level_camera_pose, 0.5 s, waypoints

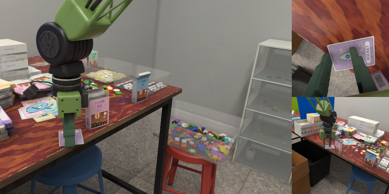R -165 340 556, 0 100 -1, -35 1 94, 34. Camera 340, 3 35 94, 100 -7 0
R459585389500600499465501594034

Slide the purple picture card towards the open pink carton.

R462585387500600497465502594034
